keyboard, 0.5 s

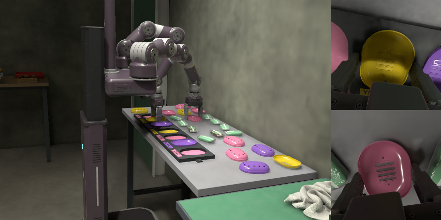R 183 497 1913, 0 100 0, 92 0 38, 84. L -41 492 1838, 0 100 0, 33 0 -94, 93. Base. Camera 520, 1 23 97, 100 -3 0

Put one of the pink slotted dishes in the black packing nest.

R> a4 r49 s39 e8 x4
